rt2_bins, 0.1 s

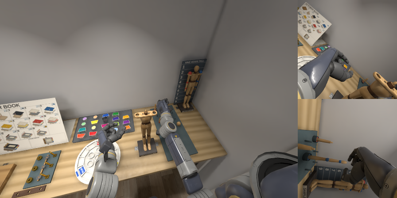R 615 -256 968, 61 -71 -34, 79 55 27, 14, tips 18 26 106, 17 68 108, 6 44 74, -10 40 66, -21 39 59. L 428 50 1077, 72 -61 -34, -65 -76 0, 17, tips 15 -24 124, 15 -69 126, 6 -43 75, -10 -40 66, -22 -39 60. Base. Camera 113 -18 1526, 71 -16 -69, -21 -98 0

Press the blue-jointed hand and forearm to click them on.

0 125 127 130 142 129 126 217 128 128 128 128 128 128 128 128 128 128 128 128 128 128 128 128 128 128 128 128 128 210 128 128 128 128 128 128 128 128 128 128 128 128 128 128 128 128 128 128
